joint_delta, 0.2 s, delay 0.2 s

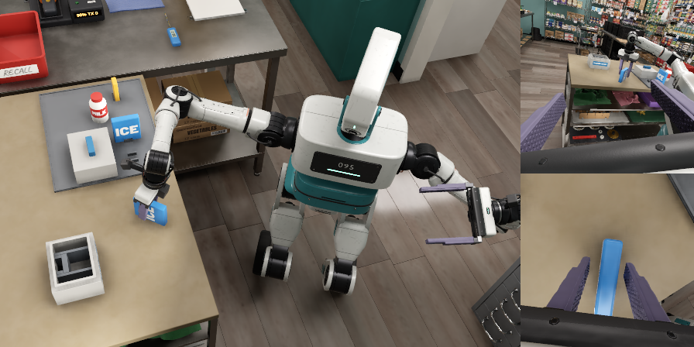R joints -6 100 21 97 -88 107 110, 353 -558 50, -5 -18 -98, -98 21 1, 52. L joints 23 63 28 118 -39 77 -6, 332 220 277, 22 -97 -13, -90 -25 35, 128. Torso joints 241. Base. Camera 1237 -182 1471, -61 -4 -79, -19 98 10

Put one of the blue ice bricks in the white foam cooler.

R537447503354563524370500 B500500500
